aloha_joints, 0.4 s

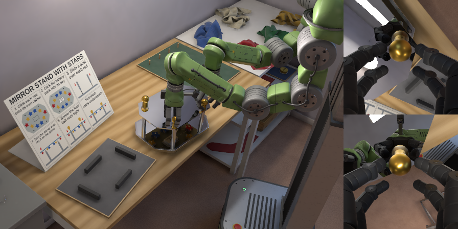R joints -41 -15 74 50 126 140 -52, 399 78 150, 0 0 -100, -78 -62 0, 38, tips 18 -27 147, 18 27 147, -18 26 147, -18 -26 146. L joints 3 -6 55 66 115 153 43, 508 221 149, 1 1 -100, -34 94 0, 38, tips 18 27 147, 18 -27 146, -18 -27 147, -18 26 146. Torso joints 728. Base. Camera 263 1407 1172, 16 -76 -64, -96 -27 8
[0.051, -0.105, 0.959, 1.156, 2.012, 2.670, 0.743, 0.30, 0.018, 0.027, 0.147, 0.018, -0.027, 0.146, -0.018, -0.027, 0.147, -0.018, 0.026, 0.146, -0.714, -0.255, 1.284, 0.877, 2.193, 2.452, -0.903, 0.30, 0.018, -0.027, 0.147, 0.018, 0.027, 0.147, -0.018, 0.026, 0.147, -0.018, -0.026, 0.146, 0.728, 0.000, 0.000, 0.000]

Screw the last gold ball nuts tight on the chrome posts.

[0.076, -0.069, 0.834, 1.296, 1.847, 2.853, 1.372, 0.30, 0.018, 0.027, 0.147, 0.018, -0.027, 0.146, -0.018, -0.026, 0.147, -0.018, 0.026, 0.147, -0.697, -0.378, 1.467, 0.761, 2.265, 2.352, -1.764, 0.30, 0.018, -0.028, 0.147, 0.018, 0.027, 0.147, -0.018, 0.026, 0.147, -0.018, -0.026, 0.147, 0.728, 0.000, 0.000, 0.000]
